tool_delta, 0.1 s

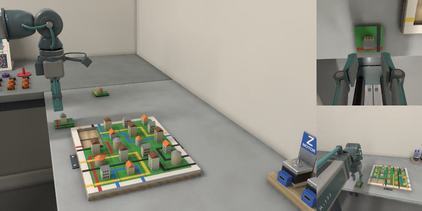R -287 331 814, 0 100 0, 36 0 -93, 36. Base. Camera 404, 1 38 93, 100 -2 0

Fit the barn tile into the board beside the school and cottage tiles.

R502500504 B500500500
